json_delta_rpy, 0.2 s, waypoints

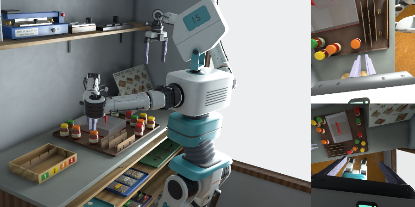R 436 -63 1278, 0 0 -100, 0 -100 0, 128. L 403 381 974, 1 1 -100, -95 -31 -1, 16. Base. Camera -920 1262 1679, 67 -67 -33, -69 -72 8

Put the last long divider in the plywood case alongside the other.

{"right": {"position": {"x": 0.1, "y": 0.0, "z": -0.1}}, "left": {"position": {"x": -1.8, "y": -52.7, "z": 0.0}, "rotation": {"roll": -0.4, "pitch": 0.2, "yaw": -0.1}}}
